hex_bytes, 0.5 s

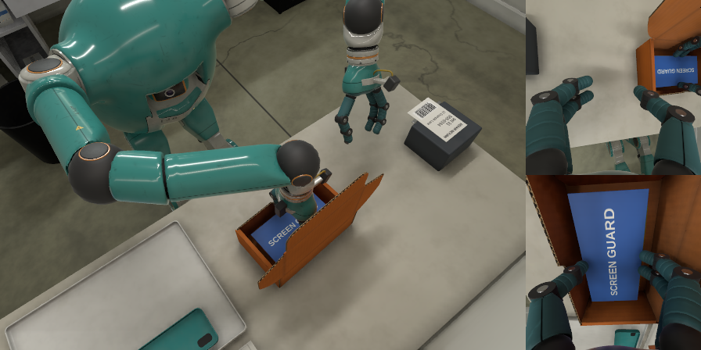R 31 737 319, 1 100 0, 65 0 -76, 70, tips 0 -44 146, 12 43 147, -12 43 147. L 179 657 493, 7 87 -49, -81 -24 -53, 56, tips 0 37 145, 12 -36 147, -12 -36 147. Base. Camera 794, -4 86 51, 100 5 0

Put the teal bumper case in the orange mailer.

8007EE6FF8008008006AC8008008008008008008008008008008008008008008008D2800800800800800800800800800800800800
